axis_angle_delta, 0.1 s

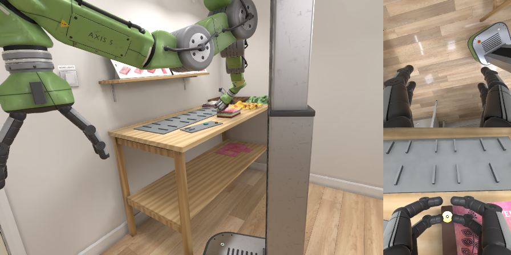R 259 -715 55, 63 -23 -74, -34 -94 0, 12, tips 18 -14 131, 18 14 131, -18 15 131, -18 -15 131. L 290 509 194, 0 0 -100, -56 -83 0, 126, tips 18 74 147, 18 -74 147, -18 -74 147, -18 74 147. Base. Camera -43 743 324, 32 -91 -25, -95 -31 -7

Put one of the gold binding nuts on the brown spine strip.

right position: 0.0 0.0 -0.1; gripper: 2.4; thumb: 0.0 -0.6 0.0; index: 0.0 0.6 0.0; middle: 0.0 -0.4 -0.5; ring: 0.0 0.3 -0.5
left position: 0.0 0.0 0.0
base: 0.0 0.0 0.0
